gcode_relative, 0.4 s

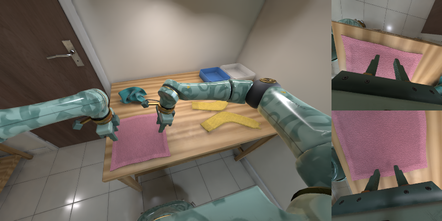R 475 -66 49, -1 23 -97, 100 -1 -1, 40. L 481 144 54, 1 0 -100, 100 -1 1, 40. Base. Head -14 49. Camera 176 -19 509, 64 -16 -75, -25 -97 0

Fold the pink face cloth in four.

T1 G91 G1 X-3.0 Y4.2 Z-27.9 A0.0 B0.2 C0.6 S40.0
T2 G91 G1 X-5.2 Y3.9 Z-31.4 A0.0 B0.1 C0.7 S40.0
